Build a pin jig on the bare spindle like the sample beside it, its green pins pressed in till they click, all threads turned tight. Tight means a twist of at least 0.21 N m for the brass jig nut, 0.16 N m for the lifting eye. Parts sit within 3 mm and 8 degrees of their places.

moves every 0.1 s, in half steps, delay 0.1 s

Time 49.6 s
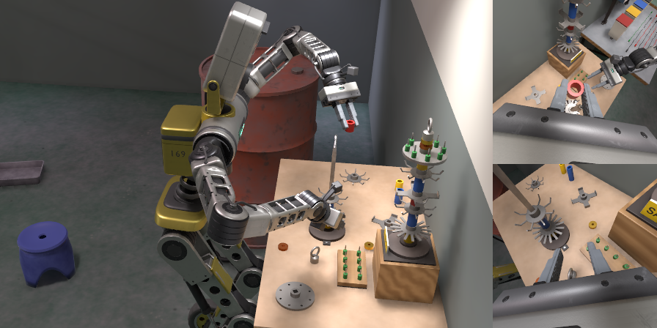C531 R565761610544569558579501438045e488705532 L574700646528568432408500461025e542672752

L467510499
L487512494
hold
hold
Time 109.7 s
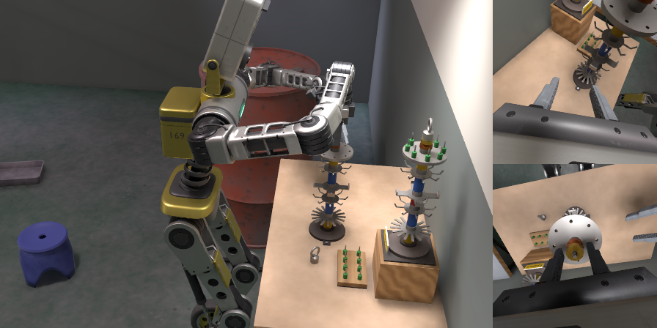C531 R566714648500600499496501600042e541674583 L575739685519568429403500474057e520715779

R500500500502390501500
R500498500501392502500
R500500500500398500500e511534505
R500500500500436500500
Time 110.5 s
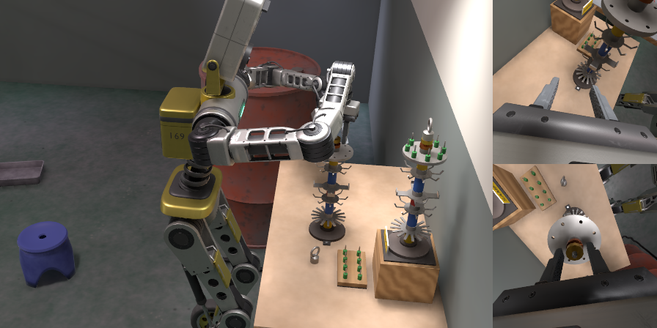C531 R566714648499600500409499540042e542679584 L575739685519568430403500474057e521716779

R500500500500500500471
hold
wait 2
R500500500500546500500e493474496
R500500500498594499500
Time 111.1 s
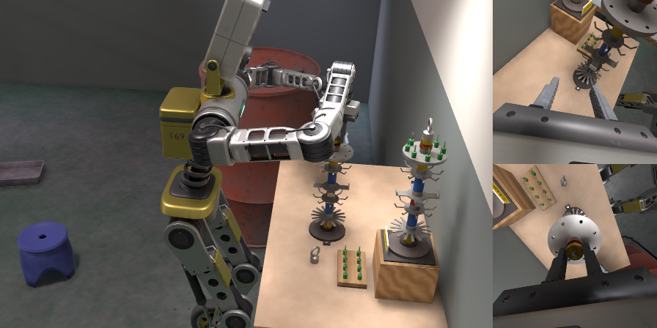C531 R566714648499600500410499544029e542679584 L575739685519568429403500474057e521715779

R500500500499610498500
R500500500498608499500e492478498
R500500500498608499500
R500500500498610499500
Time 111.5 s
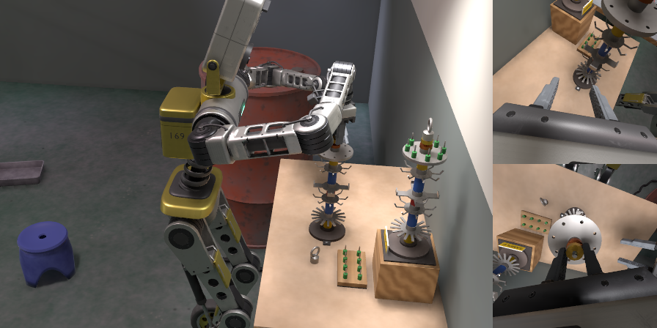C531 R566714648499600500471500596029e541673583 L575739685519568430403500474057e521715779

R500500500498610499500
R500500500498610499500
R500500500498610499500
R500500500496610499500e493476504
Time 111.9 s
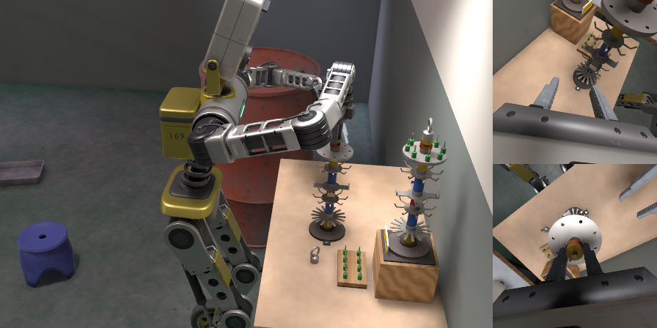C531 R566714648499600501552500585029e539670582 L575739685519568429403500474057e521715779

R500500500498610501500
R500500500498610501500
R500500500498610501500e490474505
R499500502498610499500
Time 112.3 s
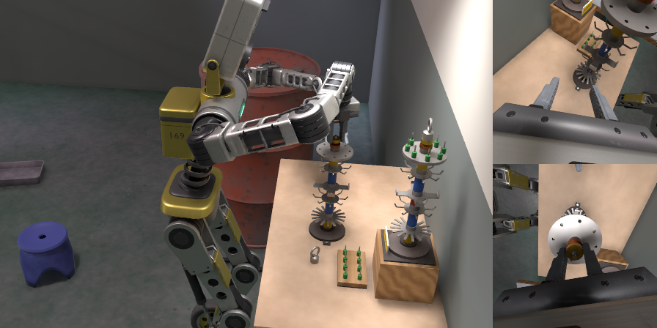C531 R566714648500600500598500518029e538665582 L575739685519568430403500474057e521715779

R499500502500610500500
R500500500500610500500
R500500500500610500500
R500500500500608500500
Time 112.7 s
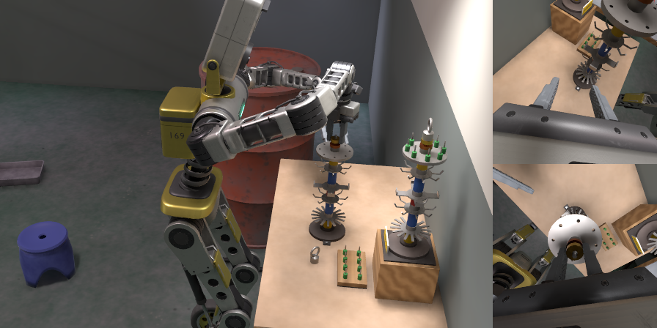C531 R566714648500600500579500439029e535660583 L575739685519568429403500474057e521715779

R500500500498608499500
R500500500498610499500
R500500500498610499500
R500500500498610499500
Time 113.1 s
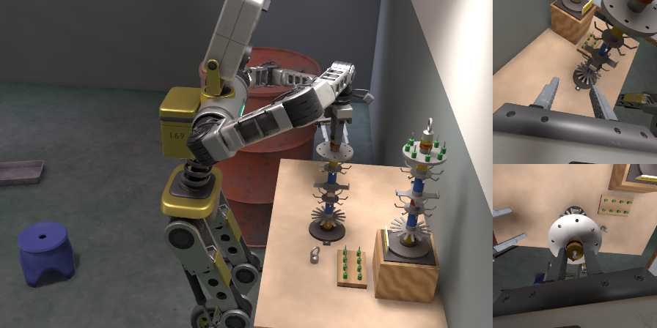C531 R566714648500600500508500400029e533655584 L575739685519568429403500474057e521715779

R500500500498610499500
R500500500498610499500
R500500500498610499500
R500500500498610499500e479468521
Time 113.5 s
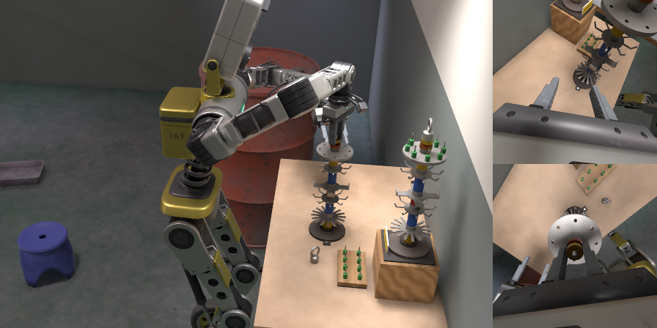C531 R566714648500600500431500428029e530650587 L575739685519568429403500474057e521715779

R500500500498610501500
R500500500498608501500e478468527
R500500500498608499500e474464532
R500500500498602499500
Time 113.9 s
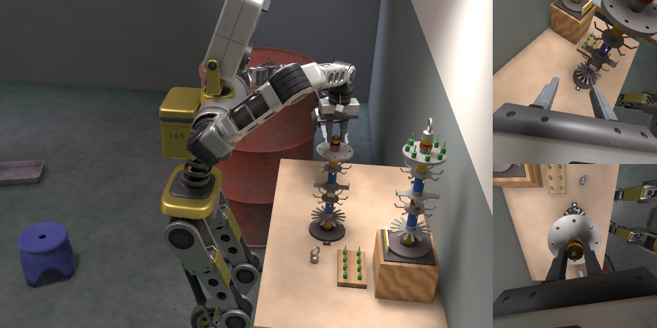C531 R566714648500600500400500503029e525643591 L575739685519568430403500474057e521715779

R500500500500564500500
R500500500500522500500
hold
hold
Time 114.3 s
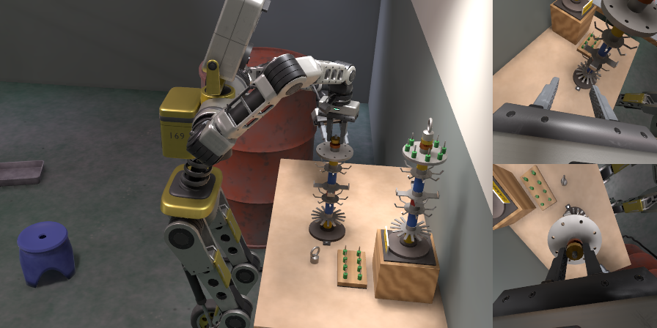C531 R566714648500600500409500541029e522639595 L575739685519568429403500474057e521715779

R500500500500500500513
hold
hold
hold
R500500500500474500500
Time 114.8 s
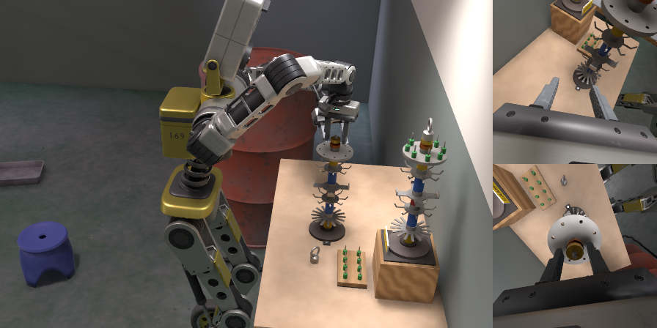C531 R566714648500600500409500541042e522639595 L575739685519568429403500474057e521715779

R500500500500430500500
R500500500500400500500
R500500500500392500500
R500500500499390502500
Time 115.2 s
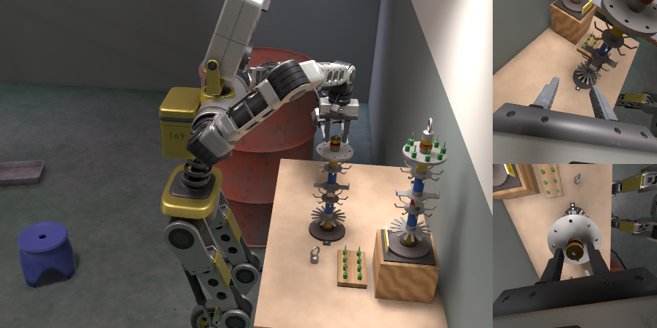C531 R566714648500600500400500496042e525642592 L575739685519568429403500474057e521715779

R500500500499390502500
R501500498500392500500e515524485
R501500498502392501500
R499500502502390501500
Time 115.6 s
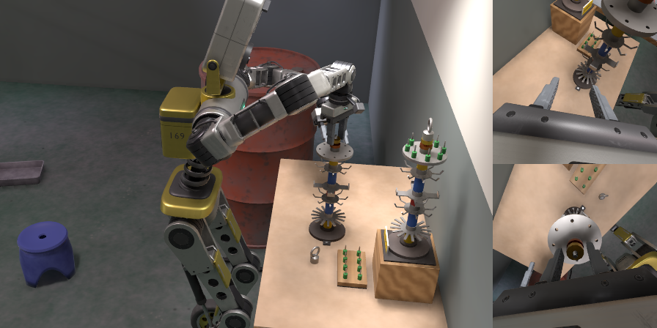C531 R566714648499600499436499423042e529649588 L575739685519568430403500474057e521715779

R500502500500390500500
R500502500500390500500
R500500500502390501500e512522493
R500500500502392501500
